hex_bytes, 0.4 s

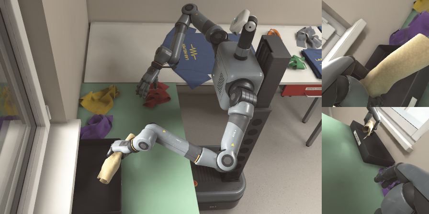R 29 1209 1290, -8 99 -12, -59 -14 -79, 96, tips 17 -13 122, 29 106 123, 6 107 124, -18 107 121. L -99 1230 854, -15 99 -9, 93 11 -34, 0, tips 17 -39 121, 24 -55 123, 6 -54 124, -14 -60 120. Base. Camera 2133, 6 72 70, 100 -8 0

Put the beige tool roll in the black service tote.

8008008008008008000008008008008008008008008008008008008007017178487F27CE5DEFFF7FF7F27F980080F7FE800800800800800800800800800
